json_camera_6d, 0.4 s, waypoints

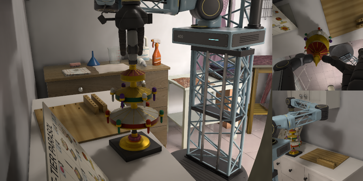R -12 -92 864, 2 96 29, -4 -29 96, 24, tips 0 -25 158, 30 124 157, 0 23 160, -30 124 157. Base. Camera 1283, -2 -95 -30
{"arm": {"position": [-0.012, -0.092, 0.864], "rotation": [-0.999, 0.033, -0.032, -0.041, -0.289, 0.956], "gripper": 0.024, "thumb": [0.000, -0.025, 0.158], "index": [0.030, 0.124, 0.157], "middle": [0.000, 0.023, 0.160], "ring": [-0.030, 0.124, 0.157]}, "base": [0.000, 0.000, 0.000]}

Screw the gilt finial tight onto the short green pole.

{"arm": {"position": [-0.011, -0.092, 0.864], "rotation": [-1.000, 0.021, 0.008, 0.001, -0.290, 0.957], "gripper": 0.018, "thumb": [0.000, -0.026, 0.158], "index": [0.030, 0.124, 0.158], "middle": [0.000, 0.015, 0.160], "ring": [-0.030, 0.124, 0.158]}, "base": [-0.001, 0.000, 0.000]}
